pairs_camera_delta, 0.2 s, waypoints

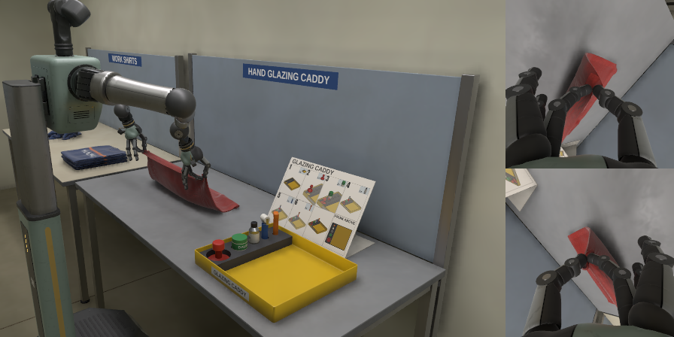R -216 33 1813, 31 79 52, -90 43 -11, 0, tips 0 -13 144, 23 78 145, 0 3 146, -23 78 145. L -572 -99 2222, 30 81 51, 42 -59 69, 0, tips 0 13 145, 23 -78 145, 0 -4 147, -23 -78 145. Base. Camera 772, 1 -95 -30

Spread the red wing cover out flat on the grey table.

R: position x=-32 y=+44 z=-14 rotation rx=-2.9 ry=-1.5 rz=+3.0 grip=+1 thumb thumb_x=+0 thumb_y=+24 thumb_z=-13 index index_x=+0 index_y=+1 index_z=+0 middle middle_x=+0 middle_y=-36 middle_z=-28 ring ring_x=+0 ring_y=+0 ring_z=+0 | L: position x=-34 y=+44 z=-14 rotation rx=-2.4 ry=-0.5 rz=+3.3 thumb thumb_x=+0 thumb_y=-27 thumb_z=-15 index index_x=+0 index_y=-1 index_z=+0 middle middle_x=+0 middle_y=+38 middle_z=-29 ring ring_x=+0 ring_y=+0 ring_z=+0 | base forward=+0 left=+0 turn_left=+0.0
